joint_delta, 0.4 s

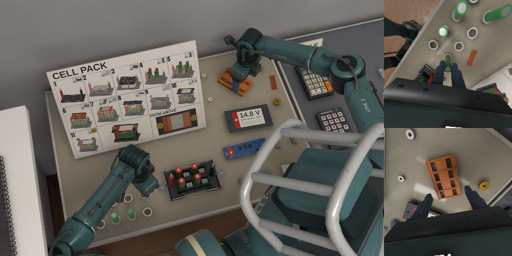R joints 79 24 -104 52 -86 70 1, 591 -220 840, 0 0 -100, 46 -89 0, 78. L joints 63 55 -83 114 71 -83 -13, 393 230 874, -1 0 -100, 95 31 -1, 17. Torso joints 436. Base. Camera -48 318 2144, 38 -21 -90, -46 -89 2

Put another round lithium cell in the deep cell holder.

R499499500499500500499500 L581458529521573416478493 B500500500
